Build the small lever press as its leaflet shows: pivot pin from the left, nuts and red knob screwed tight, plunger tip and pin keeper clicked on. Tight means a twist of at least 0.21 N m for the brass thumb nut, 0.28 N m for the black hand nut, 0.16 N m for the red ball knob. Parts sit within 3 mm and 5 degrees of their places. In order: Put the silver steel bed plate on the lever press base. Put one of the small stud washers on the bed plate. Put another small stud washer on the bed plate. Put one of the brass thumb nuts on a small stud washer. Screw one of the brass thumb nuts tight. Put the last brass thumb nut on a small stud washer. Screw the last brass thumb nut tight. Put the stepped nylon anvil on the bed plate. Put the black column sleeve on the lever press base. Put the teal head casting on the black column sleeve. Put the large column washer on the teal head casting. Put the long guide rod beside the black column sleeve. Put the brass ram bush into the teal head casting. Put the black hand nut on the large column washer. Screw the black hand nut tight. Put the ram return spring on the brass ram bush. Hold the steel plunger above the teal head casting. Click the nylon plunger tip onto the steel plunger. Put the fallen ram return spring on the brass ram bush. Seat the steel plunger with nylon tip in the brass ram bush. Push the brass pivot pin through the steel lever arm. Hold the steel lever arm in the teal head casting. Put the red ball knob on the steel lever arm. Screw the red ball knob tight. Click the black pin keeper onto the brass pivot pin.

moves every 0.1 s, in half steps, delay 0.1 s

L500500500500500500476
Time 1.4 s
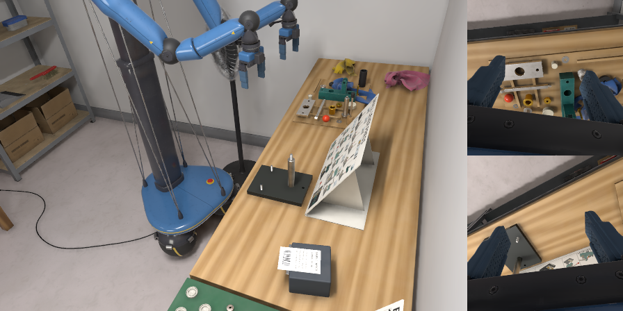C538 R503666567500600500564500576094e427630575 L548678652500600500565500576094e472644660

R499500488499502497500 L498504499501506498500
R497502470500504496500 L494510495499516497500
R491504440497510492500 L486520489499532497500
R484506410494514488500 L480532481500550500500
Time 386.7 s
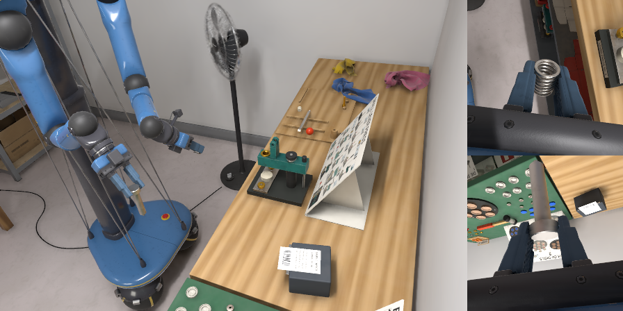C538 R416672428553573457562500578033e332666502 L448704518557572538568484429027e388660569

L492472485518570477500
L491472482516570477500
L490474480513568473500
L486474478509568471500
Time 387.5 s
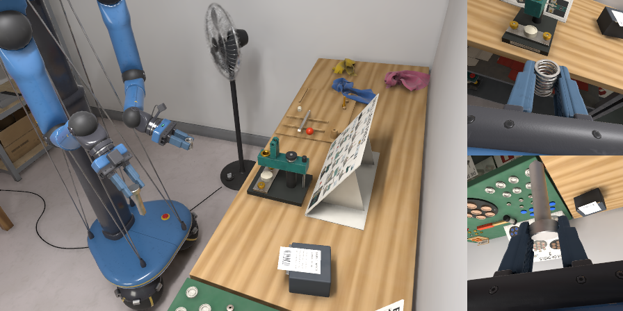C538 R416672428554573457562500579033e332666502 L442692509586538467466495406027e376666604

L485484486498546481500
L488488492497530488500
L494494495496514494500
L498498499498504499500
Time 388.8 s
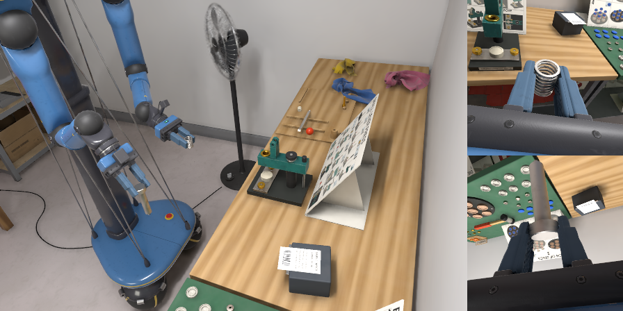C538 R421672428554573457562500578033e339666502 L445689506576527441438500421027e378664617

R502498501 B533515499
B536516499
B538517499
B539518499
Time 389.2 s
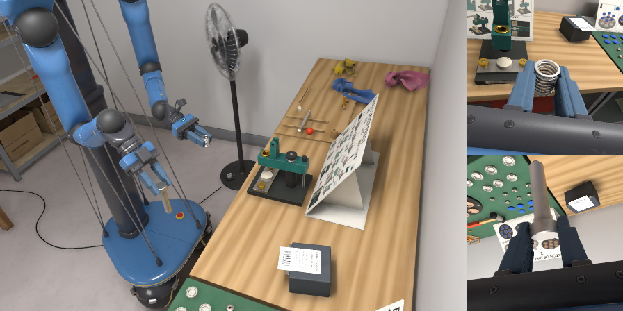C538 R437672428553573457562500578033e355666503 L461689506576527440438500421027e394664617

B539519499
B539518499
B537517498
B535516498
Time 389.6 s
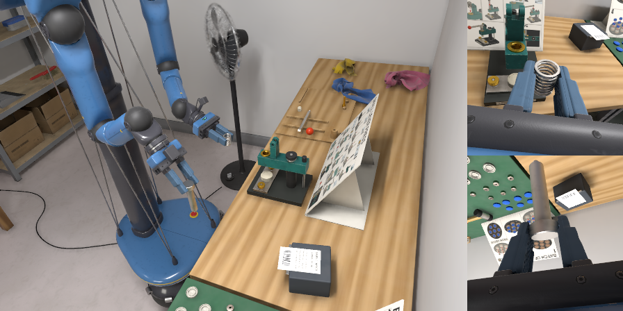C538 R456672428553573457563500578033e374666503 L480689506575527440438500422027e413664617

B531515499
B527512500
B522510499
B517508499
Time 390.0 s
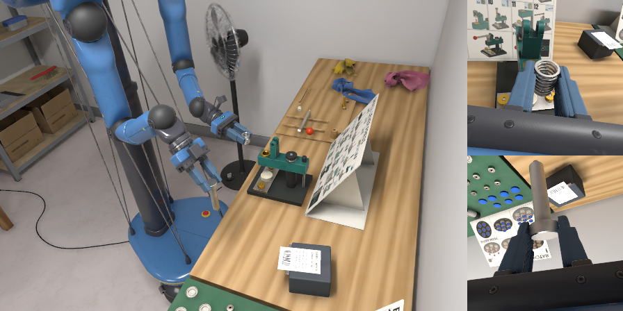C538 R472672428553573457563501578033e389666503 L496689506575527440438500422027e429664617

B511505500
B505502500
hold
hold
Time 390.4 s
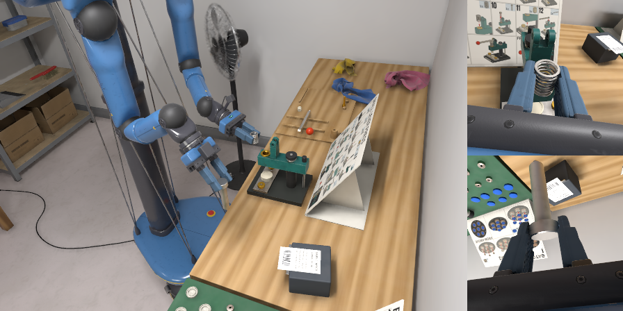C538 R477672428553573457563501578033e395666503 L502689505575527440437500422027e435664617

hold
hold
hold
L510506494
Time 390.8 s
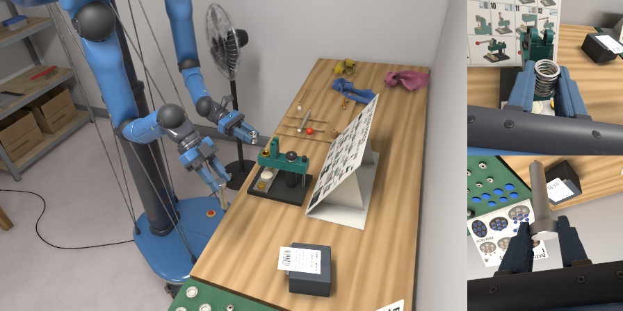C538 R476672428553573457563500578033e394666503 L501689505575527440437500422027e435664617

L517510488
L524514483
L528520478
L528520478
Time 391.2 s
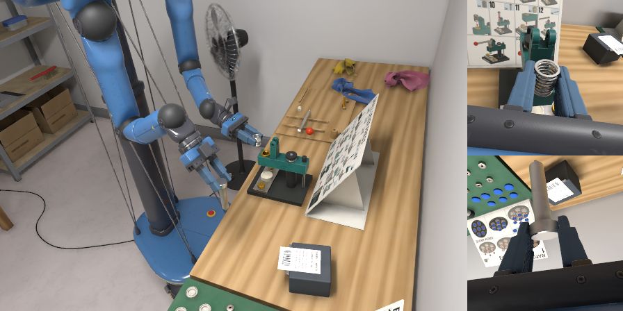C538 R477672428553573457563500578033e395666503 L505691503575527440437500422027e436665614

L525518481
L518516486
L511512492
L503508499
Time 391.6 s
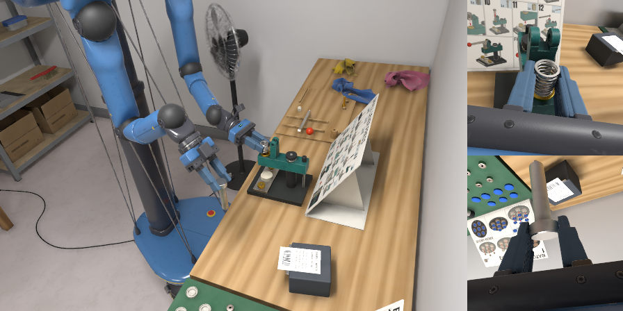C538 R477672428553573457563500578033e395666503 L510695498575527440437500422027e437665607

L500504500
hold
hold
L499500502498500499510
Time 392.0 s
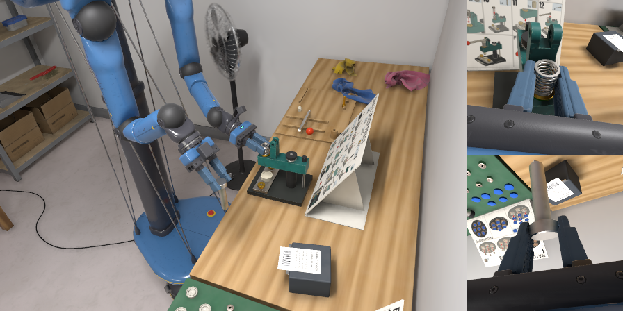C538 R477672428553573457563500578033e395666503 L511697498575527440437500422027e438666606

hold
L497500501500500500500
hold
L500500500
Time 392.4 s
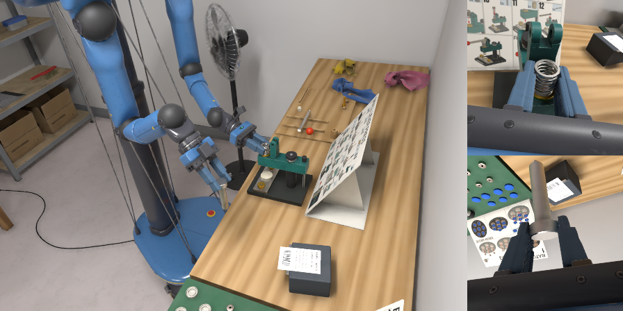C538 R477672428553573457563500578033e395666503 L511697498575526440437500422027e437665607

hold
L499498502
L489494508
L479492521
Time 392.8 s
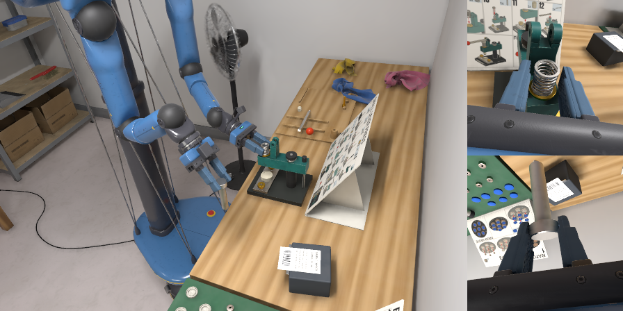C538 R477672428553573457563500578033e395666503 L510697498575526440437500422037e437665607

L468488538499498502500
L465484554497492507500
L488490574494482517500
L519498594489470528500
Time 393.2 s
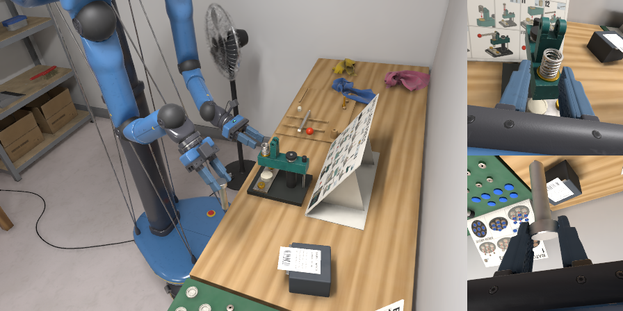C538 R477672428553573457563500578033e395666503 L504694508577529442441496419037e435664615

L544506606486460538500
L559512613486454542500
L564516615485452544500
L563520617483450545500
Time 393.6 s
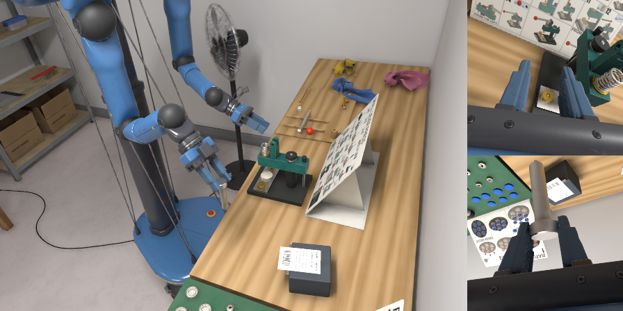C538 R477672428553573457563500578033e395666503 L514696532580547463473474408037e428662623

L563522617483450545500
L561524616484450546500
L560526614484450546500
L559530613484450546500
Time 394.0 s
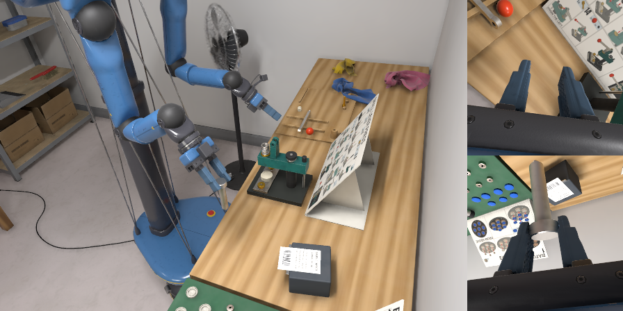C538 R476672428553573457563500578033e395666503 L527701557570570483519459411037e421662616

L558532610486450547500
L558534610486452547500
L558536610485452544500
L554538608485452544500
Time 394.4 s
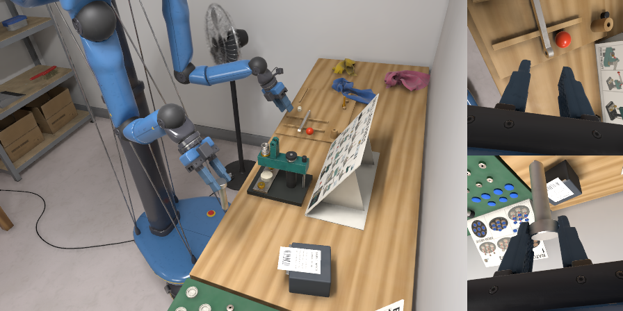C538 R477672428553573457563500578033e395666503 L539709581546589494562463431037e432665603

L552538608487452545500
L553538606487452545500
L551538600486454542500
L547534592488458539500
